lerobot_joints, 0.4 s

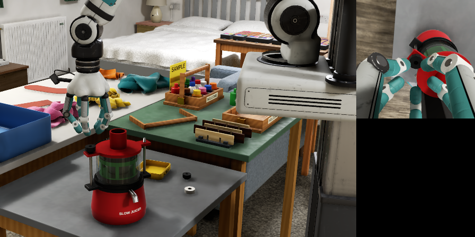R joints -7 34 112 0 34 161, 546 63 269, 0 0 -100, -90 -44 0, 35, tips 0 -26 147, 24 -8 147, 15 21 147, -15 21 147, -24 -8 146. Torso joints 839. Base. Camera 100 1291 712, 16 -94 -31, -98 -18 3
{"j1.pos": -7.3, "j2.pos": 34.2, "j3.pos": 112.0, "j4.pos": -0.4, "j5.pos": 33.7, "j6.pos": 161.4, "grip.pos": 22, "thumb_x.pos": 0.0, "thumb_y.pos": -25.5, "thumb_z.pos": 146.9, "index_x.pos": 24.3, "index_y.pos": -7.9, "index_z.pos": 146.8, "middle_x.pos": 15.4, "middle_y.pos": 20.6, "middle_z.pos": 147.0, "ring_x.pos": -14.9, "ring_y.pos": 20.7, "ring_z.pos": 146.6, "little_x.pos": -23.8, "little_y.pos": -8.3, "little_z.pos": 146.3, "t1.pos": 839.5, "forward.pos": 0.0, "left.pos": 0.0, "turn_left.pos": 0.0}

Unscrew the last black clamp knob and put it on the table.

{"j1.pos": -7.3, "j2.pos": 35.8, "j3.pos": 111.9, "j4.pos": -0.2, "j5.pos": 32.0, "j6.pos": 161.0, "grip.pos": 22, "thumb_x.pos": 0.0, "thumb_y.pos": -25.1, "thumb_z.pos": 146.4, "index_x.pos": 24.1, "index_y.pos": -7.8, "index_z.pos": 146.3, "middle_x.pos": 14.9, "middle_y.pos": 20.6, "middle_z.pos": 146.5, "ring_x.pos": -14.5, "ring_y.pos": 20.6, "ring_z.pos": 146.6, "little_x.pos": -23.9, "little_y.pos": -8.3, "little_z.pos": 146.2, "t1.pos": 839.4, "forward.pos": 0.0, "left.pos": 0.0, "turn_left.pos": 0.0}
